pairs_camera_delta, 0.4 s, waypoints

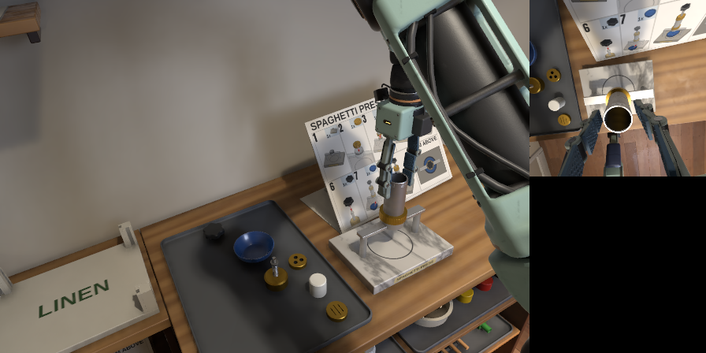R 278 10 792, 9 83 54, 83 -36 43, 60. Base. Camera 679, -10 -83 -55

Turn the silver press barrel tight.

position x=-16 y=-21 z=-15 rotation rx=-0.9 ry=-7.5 rz=-5.0
